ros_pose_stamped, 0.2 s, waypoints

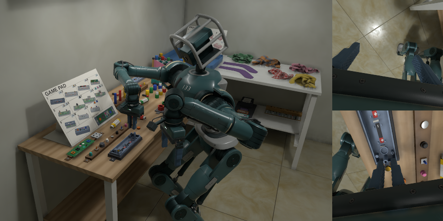R 356 -53 83, -1 -1 -100, 70 -72 0, 15. L 352 432 237, 0 0 -100, 0 -100 0, 110. Base. Camera 718 1233 838, -35 -83 -44, -93 37 5
right_pose: {position: {x: 0.3555, y: -0.0534, z: 0.0834}, orientation: {x: 0.927, y: 0.376, z: -0.006, w: 0.003}}
right_gripper: {position: 0.0145}
left_pose: {position: {x: 0.3520, y: 0.4322, z: 0.2368}, orientation: {x: -1.000, y: 0.000, z: 0.000, w: 0.000}}
left_gripper: {position: 0.1100}
base: {forward: 0.0000, left: 0.0000, turn_left: 0.000}

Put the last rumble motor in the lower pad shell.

right_pose: {position: {x: 0.3625, y: -0.0375, z: 0.0590}, orientation: {x: 0.926, y: 0.377, z: -0.003, w: 0.001}}
right_gripper: {position: 0.0084}
left_pose: {position: {x: 0.3519, y: 0.4321, z: 0.2366}, orientation: {x: -1.000, y: 0.000, z: 0.000, w: 0.000}}
base: {forward: -0.0002, left: 0.0001, turn_left: 0.000}
